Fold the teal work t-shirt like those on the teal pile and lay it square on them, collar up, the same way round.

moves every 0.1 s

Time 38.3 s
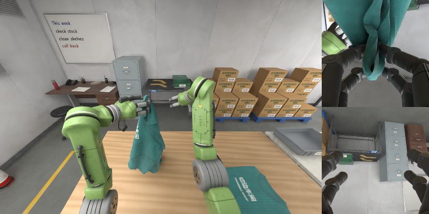C533 R529584388486567573402500480092t519446646i518554646m482554646r482446646e543604297 L482564355557521580418500558001t518509644i518493643m482491644r482508643e448623279 E500533

hold
hold
hold
hold
hold
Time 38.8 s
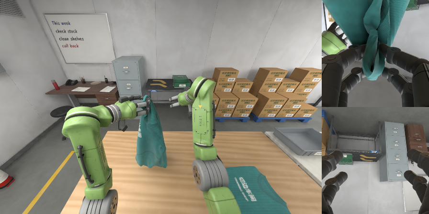C533 R529584388486567573402500480092t519446646i518554646m482554646r482446646e543604297 L482564355557521580418500558001t518509644i518493643m482491644r482508643e448623279 E500533

hold
hold
hold
hold
hold
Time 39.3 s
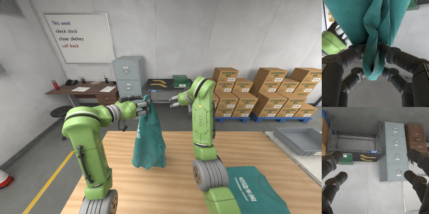C533 R529584388486567573402500480092t519446646i518554646m482554646r482446646e543604297 L482564355557521580418500558001t518509644i518493643m482491644r482508643e448623279 E500533

hold
hold
hold
hold
hold
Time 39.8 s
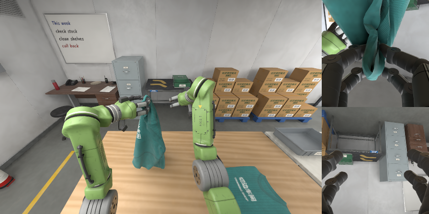C533 R529584388486567573402500480092t519446646i518554646m482554646r482446646e543604297 L482564355557521580418500558001t518509644i518493643m482491644r482508643e448623279 E500533

hold
hold
hold
hold
hold
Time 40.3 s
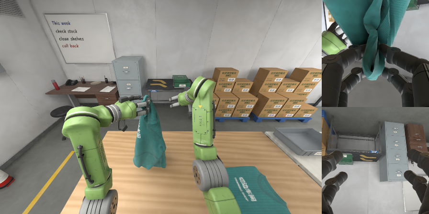C533 R529584388486567573402500480092t519446646i518554646m482554646r482446646e543604297 L482564355557521580418500558001t518509644i518493643m482491644r482508643e448623279 E500533

hold
hold
hold
hold
hold
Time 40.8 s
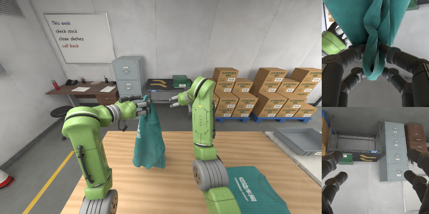C533 R529584388486567573402500480092t519446646i518554646m482554646r482446646e543604297 L482564355557521580418500558001t518509644i518493643m482491644r482508643e448623279 E500533

hold
hold
hold
hold
hold
R502500497500499501500 L500497498
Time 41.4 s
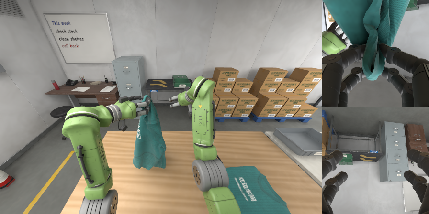C533 R529584388486567573402500480092t519446646i518554646m482554646r482446646e543604297 L482564355557521580418500558001t518509644i518493643m482491644r482508643e448623279 E500533

R505500495 L500494499
R510501492501498500500 L500489499
R515503489501497500500 L501484499500499500500
R521504486500496500500 L501478499
R524505483501495500500 L501473499
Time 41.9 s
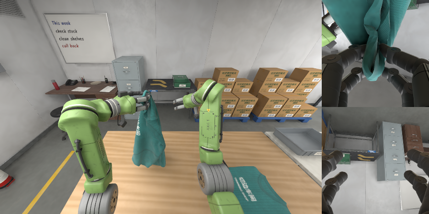C533 R535585383482566573403500476092t519446646i518554646m482554646r482446646e548607294 L482557356556521580418500557001t518509644i518493643m482491644r482508643e448617282 E500533

R525506481501494500500 L500470500500499500500
R525506480500494500500 L500469501
R523506481500494500500 L500469500500499500500
R521507481501494501500 L500469500500499500500
R518507480501494501500 L500468501500499500500
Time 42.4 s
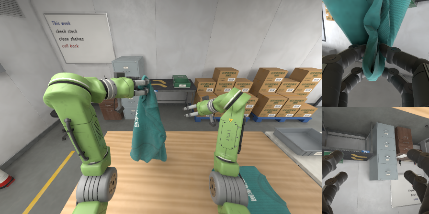C533 R548589373473565571406500465092t519446646i518554646m482554646r482446646e557613287 L482541357555522581417500556001t518509644i518493643m482491644r482508643e448602289 E500533

R516507480501493500500 L500468501500499500500
R513507480501493500500 L500468501500498500500
R511507480500493500500i500501500m500501500r500499500 L500468501
R510507481500493500500 L500468501
R509507481500493501500t500498500i500502500m500502500r500498500e505503496 L500469501501498500500e503471511
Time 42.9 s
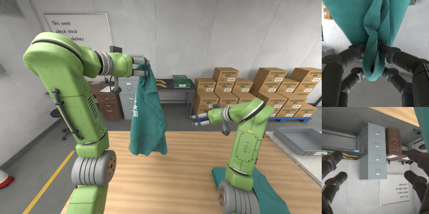C533 R555593363464563568412500453093t519446646i518554646m482555646r482445646e563618280 L482524359553523581416501555001t518509644i518493643m482491644r482508643e449585294 E500533

R508507480500493501500e511512496 L500469502
R508508481501493500500i500502500m500502500r500498500e512515499 L501468502500499500500
R507508481501493500500t500498500i500502500m500502500r500498500 L502469502500499500500
R506507481500493500500 L502468502500498500500
R504508481500493501500t500497500i500503500m500503500r500497500 L502468502
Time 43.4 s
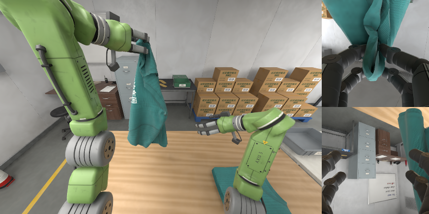C533 R559597353455562564419500442098t519443646i518557647m482557646r482443647e569623277 L483506361551524583415500552001t518509644i518493643m482491644r482508643e451567298 E500533

R503507481500493501500t500499500i500502500m500502500r500498500 L502469501501498500500
R502506484500494500500t500498500i500503500m500503500r500497500 L502474501
R501505488500495499500 L501480500
R499504492t499498500i500502500 L499486500
R499502495499499500500 L499491500
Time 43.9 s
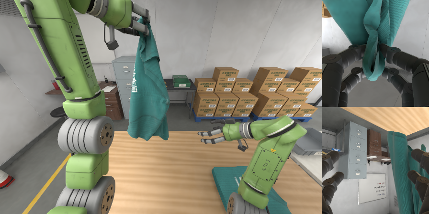C533 R559600346449562560424501434104t519440646i518560647m482560647r482440647e571627274 L484493362549524584414500551001t518509644i518493643m482491644r482508643e452554299 E500533

R499500497499499500500t500499500
L499499498
hold
hold
hold
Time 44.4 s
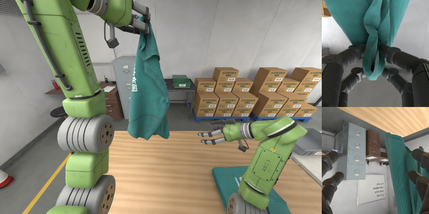C533 R560600345448562559425500434105t519439646i518560647m482560647r482440647e571627274 L484493363549524584414500551001t518510644i518493643m482491644r482508643e453554299 E500533

hold
L498499498
hold
L498499497
hold
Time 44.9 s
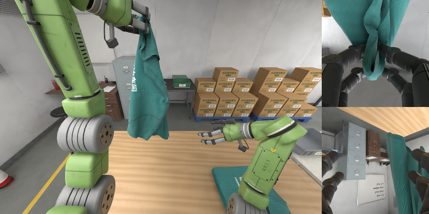C533 R560600345448562559425500434105t519439646i518560647m482560647r482440647e571627274 L484493362549524584414500551001t518509644i518493643m482491644r482508643e452554299 E500533

hold
hold
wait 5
R497498498501501500500 L499500499
R495496497t500501500i500499500m500499500r500501500 L499500500500501500500
R491494495502502501500t500505501i500494501m500493501r500507501 L499500501500503500500
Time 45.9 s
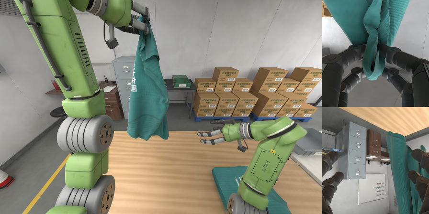C533 R559600345449562560424501434105t519439646i518560647m482560647r482440647e570627274 L484493363550524583414500551001t518509644i518493643m482491644r482508643e452554299 E500533

R487492493503504501500t500503500i500498500m500498500r500502500 L499500502500505500500
R483489492504505502500t500504501i500494501m500494501r500506501 L499500504500507499500
R479487491504506503500t500512501i500483501m500483501r500517501 L499501506500508499500
R479488491505506504500t500502500i500497500m500497500r500503500 L500502507500509500500
R479489491506505505500t500501499i500499499m500499499r500501499 L500502507500509500500
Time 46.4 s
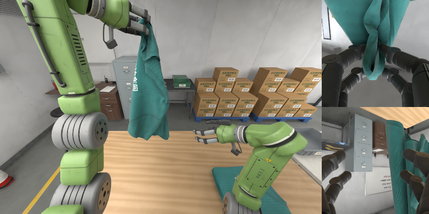C533 R550594342453554569418502443082t519450648i518547648m482547648r482453648e569633277 L485494366560525576422500562001t518509644i518493643m482491644r482508643e448553301 E500533

R479489492506504505500t500499499 L501501506501509500500
R479490493505505504500i500499499m500499499r500501499 L502501506501509500500
R477491494504505504500m500498500r500502500 L502501506500509500500
R475491495505505503500t500509500i500487500m500487500r500513500 L501501505500509499500
R475492496505505503500t500503500i500498500m500498500r500502500e476506494 L500501505501509499500
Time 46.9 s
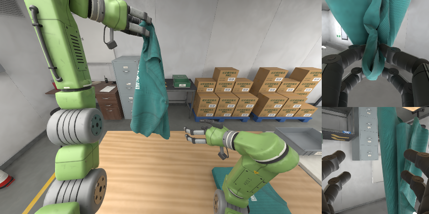C533 R538589339456543579413500451081t519450647i518547647m482547647r482453647e563638281 L486495370572525565433500574001t519509644i518492643m482491644r482508643e443552303 E500533

R475493497505504503500t500504500i500495500m500496500r500504500 L501501506501509500500
R475494498504503502500t500512499i500484498m500484498r500516498 L502501506500508500500
R476495499504503502500t500502500i500497500m500498500r500503500 L503502507500508500500
R475494500504503502500t500502500m500501500r500499500 L504501507501509500500
R474494499504502502500t500500501i500504500m500504500r500496500 L504501507500509499500r500470481
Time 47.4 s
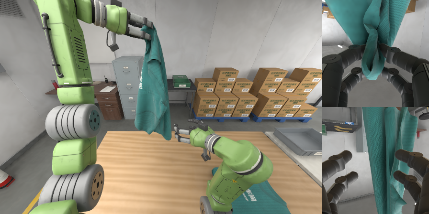C533 R524587339460535585410500457065t519458647i518538647m482539647r482462647e549641279 L488497374582524552446500584001t519509644i518492643m482491644r482508643e441550306 E500533

R474495499504502502500t500503500i500501500m500501500r500499500 L504501506500509499500
R474496500504503502500i500497500m500497500r500503500 L504502505500508500500
R473496501505503502500t500502500i500496500m500496500r500504500 L505501506501508500500
R474496501505502502500t500508499i500488499m500488499r500512499 L505501506501508500500i500530481
R478497501t500502500i500498500m500498500r500502500 L504501504500507500500
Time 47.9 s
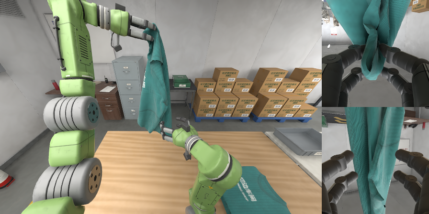C533 R510584341463527589408500462056t519463647i518535646m482535646r482465646e537643274 L491498379589524538461500592001t519509644i518492643m482491644r482507643e441545309 E500533

R484498501502501501500t500508499i500490499m500490499r500510499 L504500502500505500500
R490499500502501501500t500499500i500504500m500504500r500496500 L503500501500503500500
R494499499 L503499500500502499500
R498499498501500500500i500506501 L502499499
hold
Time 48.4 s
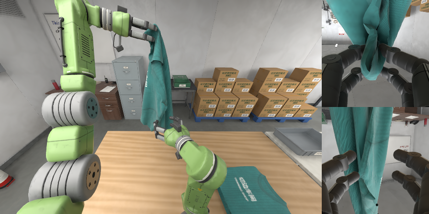C533 R504584341464524590407500463054t519465646i518535646m482535646r482465646e533644272 L492499380591524533466500594001t519509644i518492643m482491644r482507643e441543310 E500533

hold
hold
R500499499
hold
L502499498
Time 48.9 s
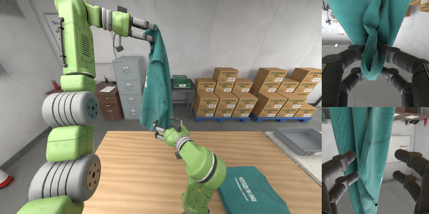C533 R504584341464524590407500463055t519465646i518536647m482536646r482465646e533644272 L492499380591524533466500594001t519509644i518492643m482491644r482507643e441543310 E500533

hold
hold
hold
hold
hold
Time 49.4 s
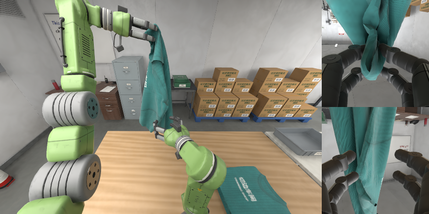C533 R504584341464524590407500463055t519465646i518536647m482536646r482465646e533644272 L492499380591524533466500594001t519509644i518492643m482491644r482507643e441543310 E500533

hold
hold
hold
hold
hold
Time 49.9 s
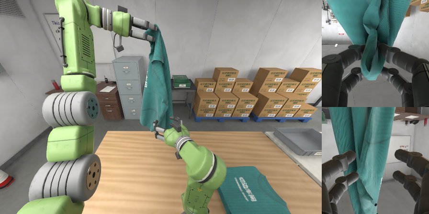C533 R504584341464524590407500463055t519465646i518536647m482536646r482465646e533644272 L492499380591524533466500594001t519509644i518492643m482491644r482507643e441543310 E500533

hold
hold
hold
hold
hold
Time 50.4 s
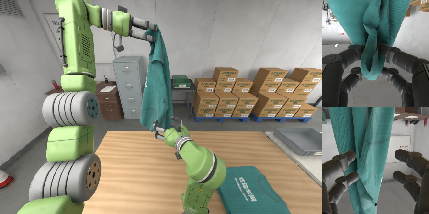C533 R504584341464524590407500463055t519465646i518536647m482536646r482465646e533644272 L492499380591524533466500594001t519509644i518492643m482491644r482507643e441543310 E500533

hold
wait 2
R501500500500500501500i500499500m500500501
R501501502500500502500t500501501i500498500m500498501r500502501
R501503506500501503500t500504500i500494499m500494500r500506500
R500506510500500504500t500502500i500498500m500498500r500502500e507506494
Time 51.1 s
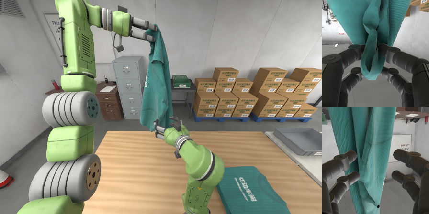C533 R504585344464523590407497463050t519467647i518533646m482533647r482468646e533645272 L492499380591524533466500594001t519509644i518492643m482491644r482507643e441543310 E500533

R498507513500500506500t500504499i500495499m500495499r500505499e510507491
R498508516500500507500t500510498i500487497m500487497r500513497e510507490
R497508518500500508500t500501500i500498500m500497500r500502500e509506491
R497508519500500508500t500506499i500492499m500491499r500508499e507505493
R495507519501500506500t500498502i500504502m500504502r500496502e504503498 L501500498
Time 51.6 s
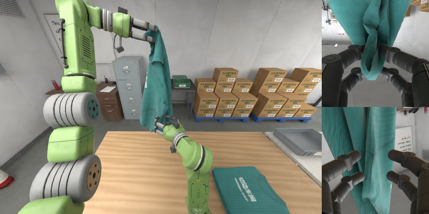C533 R502590354461518590408485463036t519473646i518525645m482524646r482475645e538648268 L492499380591524533466500594001t519509644i518492643m482491644r482507643e441543310 E500533

R494506519501500503500t500498501i500502501m500502501r500498501e501502502
R493504518t500498501m500504501r500496501e499499506
R492503517500500501500e497498507
R492503514t500501500e497498507
R494502510e497498506
